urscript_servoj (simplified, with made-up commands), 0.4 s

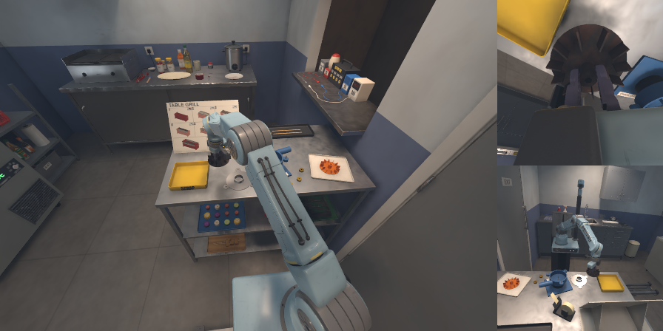R joints -23 54 -1 62 -14 67 -45, 683 268 1004, 8 8 -99, 73 -69 0, 21. Torso joints 591. Base. Head -6 44. Camera 21 176 1582, 71 -7 -70, -10 -100 0
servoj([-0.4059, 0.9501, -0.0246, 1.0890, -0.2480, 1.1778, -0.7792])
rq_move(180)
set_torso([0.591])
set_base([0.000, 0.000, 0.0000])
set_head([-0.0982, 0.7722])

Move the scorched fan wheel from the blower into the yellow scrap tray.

servoj([-0.5375, 1.1256, -0.0388, 0.8373, -0.2759, 1.2623, -0.6726])
rq_move(208)
